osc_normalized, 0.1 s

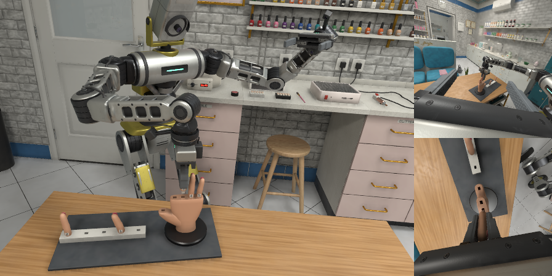R 545 -233 186, 0 0 -100, -88 47 0, 17. L 469 277 498, 23 -97 -7, -97 -23 -7, 110. Base. Camera 1105 -602 651, -70 55 -45, 59 80 6

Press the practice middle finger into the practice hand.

[-0.002, 0.004, -0.023, 0.000, 0.000, 0.000, 1.00, 0.000, 0.000, 0.000, 0.000, 0.000, 0.000, -1.00, 0.000, 0.000, 0.000]
